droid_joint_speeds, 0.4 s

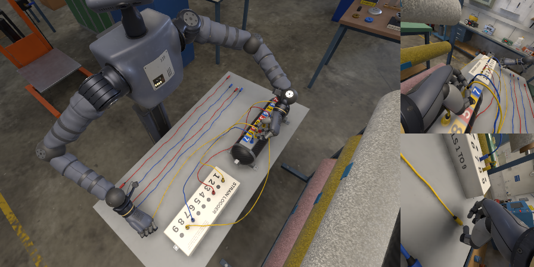R joints -41 50 10 109 22 -28 -3, 356 -479 23, 16 -39 -91, 94 35 2, 11, tips 17 29 106, 17 65 108, 7 43 74, -10 40 66, -22 39 59. L joints 56 46 -74 75 137 -58 -24, 513 127 184, -55 -61 -57, -74 67 -1, 0, tips 18 -35 106, 19 -56 109, 7 -45 63, -10 -43 56, -22 -42 51. Torso joints 818. Base. Camera 661 -359 978, -38 37 -85, 78 63 -8

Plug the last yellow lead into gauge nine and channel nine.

[0.02, -0.03, -0.03, -0.02, -0.03, 0.01, -0.01, 0.89, 0.000, 0.000, 0.000, 0.000, 0.000, 0.000, 0.000, 0.000, 0.000, 0.000, 0.000, 0.000, 0.000, 0.000, 0.000, 0.00, 0.00, 0.00, 0.00, 0.00, 0.00, 0.00, 1.00, 0.000, 0.000, 0.000, 0.000, 0.000, 0.000, 0.000, 0.000, 0.000, 0.000, 0.000, 0.000, 0.000, 0.000, 0.000, 0.000, 0.000, 0.000, 0.000]
